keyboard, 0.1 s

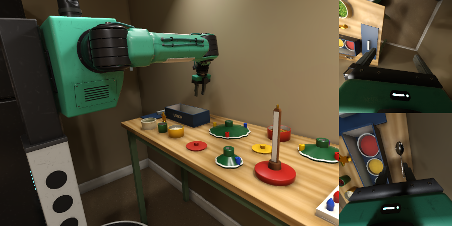R 167 243 1275, -13 97 20, 85 0 53, 44. L -302 64 1461, 0 100 0, -63 0 78, 110. Base. Camera 393, -2 27 96, 100 9 0

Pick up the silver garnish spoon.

R> f1
